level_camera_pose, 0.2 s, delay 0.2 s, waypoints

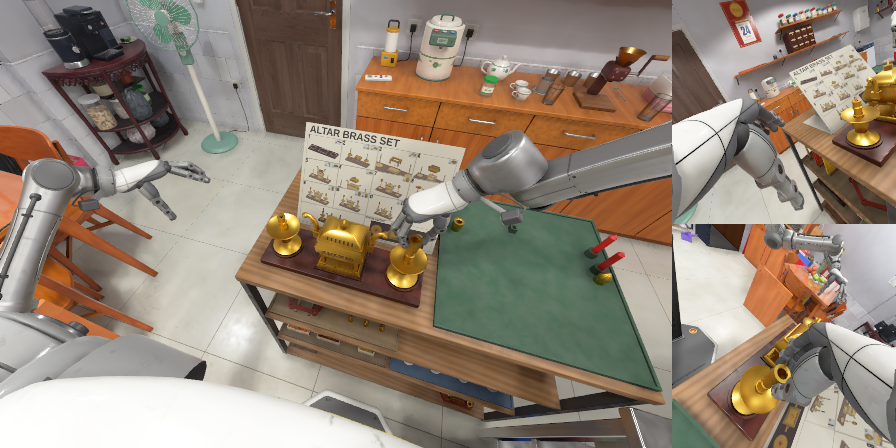R 175 474 341, 0 100 -1, -100 0 5, 25, tips 15 30 135, 26 72 136, 7 70 135, -11 43 71. L -373 475 474, 44 89 12, -55 38 -75, 104, tips 9 10 133, 25 -112 135, 6 -113 135, -11 -113 131. Base. Camera 652, 0 78 63, 100 0 0
R544619335500600499400500505025t500500500i500500500m500500500r500500500 L407619368544589512445538425104t500500500i500500500m500500500r500500500 B500500500

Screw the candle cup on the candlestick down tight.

R544619335500600499400500504021t500500499i500498499m500496499 L407619368543590511444536426104
